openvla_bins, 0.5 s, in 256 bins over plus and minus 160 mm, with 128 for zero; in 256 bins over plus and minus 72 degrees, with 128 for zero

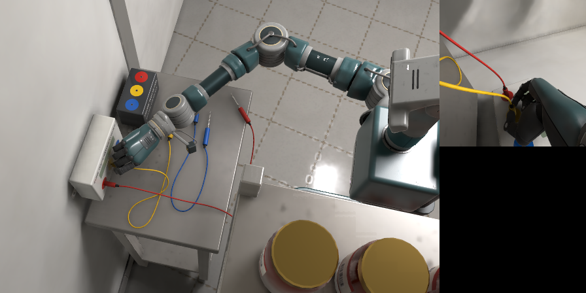R -276 53 1187, -81 44 40, -16 49 -86, 2, tips 19 34 106, 19 57 107, 6 45 63, -10 43 56, -22 42 51. Base. Camera 1211, 3 -41 -91

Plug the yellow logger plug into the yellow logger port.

122 126 130 128 128 128 0 128 128 128 128 128 128 128 128 128 128 128 128 128 128 128 128 128 128
